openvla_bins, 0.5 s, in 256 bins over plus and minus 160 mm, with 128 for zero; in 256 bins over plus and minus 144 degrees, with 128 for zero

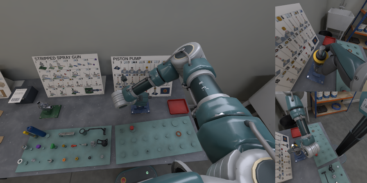R 18 33 755, -4 9 100, 100 -6 4, 54, tips 15 12 124, 23 80 125, 6 82 125, -10 42 60, -22 40 54. Base. Head -15 55. Camera 782, 0 -57 -82

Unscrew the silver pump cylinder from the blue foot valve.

127 127 128 128 143 149 138 128 129 128 128 128 128 128 126 128 128 127 132 129 128 132 128 128 128 128 128
